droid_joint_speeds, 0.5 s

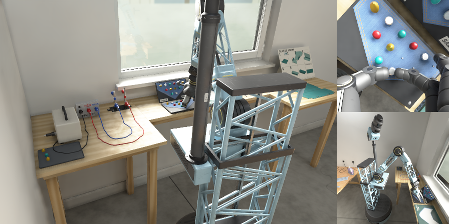R joints -2 31 -13 121 46 19 -10, 675 -58 25, 26 9 -96, 74 -66 14, 9, tips 0 -19 158, 30 95 176, 0 13 161, -30 96 175. Torso joints 478. Base. Camera -785 579 773, 84 -29 -46, -31 -95 3

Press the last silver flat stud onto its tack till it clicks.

[-0.31, 0.06, -0.31, -0.12, -0.33, 0.21, 0.42, 0.86, 0.000, -0.009, 0.000, 0.000, 0.027, -0.014, 0.000, 0.015, 0.000, 0.000, 0.027, -0.015, 0.002, 0.000, 0.000, 0.000]
